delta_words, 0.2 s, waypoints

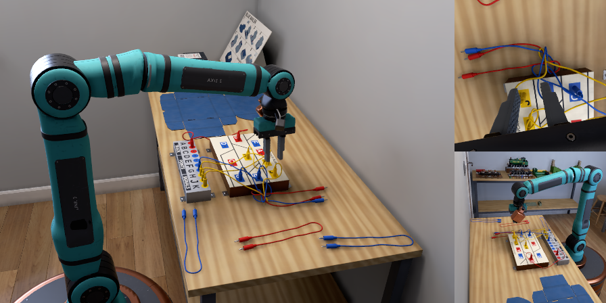R 142 664 1102, 3 100 -9, -95 1 -30, 30. Camera 1604, 0 51 86, 100 -1 0

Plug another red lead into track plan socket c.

R right 25 down 8 away 1 tipnear 6 ccw 11 tipright 2
